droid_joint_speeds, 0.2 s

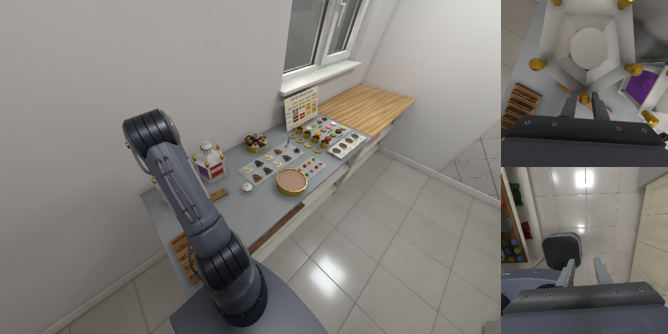R joints -27 -10 -29 118 -27 72 6, 301 -308 314, 0 0 -100, 0 -100 0, 35. L joints 83 23 6 87 -8 50 42, 142 665 155, 0 0 -100, 90 44 0, 27. Torso joints 560. Base. Head 47 46. Camera 25 60 795, 47 51 -72, 74 -68 0

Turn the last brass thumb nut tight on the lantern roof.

[0.00, 0.00, 0.00, 0.00, 0.00, -0.01, 0.00, 0.68, -0.20, 0.01, -0.27, -0.01, 0.15, 0.00, 2.07, 0.76, 0.002, 0.000, 0.000, 0.00, 0.00, 0.00]
